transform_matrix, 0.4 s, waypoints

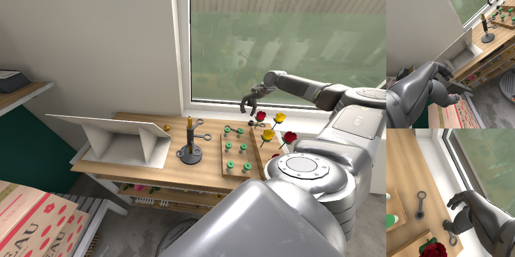R 346 -642 111, -26 9 -96, 96 -10 -27, 40, tips 15 20 124, 24 75 126, 7 75 126, -10 40 66, -22 39 59. L 311 298 402, 0 0 -100, -71 71 0, 46, tips 15 -16 124, 24 -77 126, 6 -77 125, -10 -40 66, -22 -39 60. Base. Head -35 47. Camera 56 -48 589, 56 -40 -73, -58 -82 0
right matrix: 0.123 0.958 -0.259 0.346 0.991 -0.103 0.086 -0.642 0.056 -0.268 -0.962 0.111; gripper: 0.040; thumb: 0.015 0.020 0.124; index: 0.024 0.075 0.126; middle: 0.007 0.075 0.126; ring: -0.010 0.040 0.066; little: -0.022 0.039 0.059
left matrix: -0.706 -0.708 -0.001 0.311 -0.708 0.706 -0.001 0.298 0.001 -0.001 -1.000 0.402; gripper: 0.046; thumb: 0.015 -0.016 0.124; index: 0.024 -0.077 0.126; middle: 0.006 -0.077 0.125; ring: -0.010 -0.040 0.066; little: -0.022 -0.039 0.060
base: 0.000 0.000 0.000
head: -0.616 0.812

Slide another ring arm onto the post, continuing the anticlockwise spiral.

right matrix: 0.203 0.942 -0.266 0.321 0.979 -0.193 0.062 -0.683 0.007 -0.273 -0.962 0.076; index: 0.024 0.074 0.126; middle: 0.006 0.074 0.126
left matrix: -0.706 -0.708 0.000 0.311 -0.708 0.706 -0.002 0.298 0.001 -0.001 -1.000 0.402; thumb: 0.015 -0.016 0.125; middle: 0.006 -0.078 0.126; little: -0.021 -0.039 0.060
base: 0.000 0.000 0.001
